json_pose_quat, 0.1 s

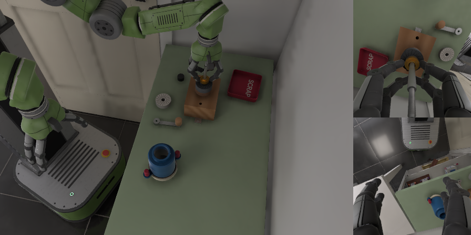R 373 -108 236, 0 0 -100, 0 100 0, 126, tips 18 -74 147, 18 74 147, -18 74 147, -18 -74 147. L 540 358 140, 0 0 -100, -82 -57 0, 29, tips 18 21 147, 18 -23 147, -18 -7 142, -18 7 141. Base. Camera 824 -255 918, -29 45 -84, 85 53 0
{"right": {"position": [0.373, -0.108, 0.236], "rotation": [0.001, 0.000, 1.000, 0.000], "gripper": 0.126, "thumb": [0.018, -0.074, 0.147], "index": [0.018, 0.074, 0.147], "middle": [-0.018, 0.074, 0.147], "ring": [-0.018, -0.074, 0.147]}, "left": {"position": [0.540, 0.358, 0.140], "rotation": [0.000, 0.887, -0.462, 0.000], "gripper": 0.029, "thumb": [0.018, 0.021, 0.147], "index": [0.018, -0.023, 0.147], "middle": [-0.018, -0.007, 0.142], "ring": [-0.018, 0.007, 0.141]}, "base": [0.000, 0.000, 0.000]}

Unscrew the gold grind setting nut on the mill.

{"right": {"rotation": [0.002, 0.000, 1.000, 0.001]}, "left": {"position": [0.548, 0.361, 0.140], "rotation": [0.001, 0.755, -0.656, 0.000], "gripper": 0.036, "thumb": [0.018, 0.026, 0.147], "index": [0.018, -0.028, 0.147], "middle": [-0.018, -0.015, 0.143], "ring": [-0.018, 0.015, 0.142]}}
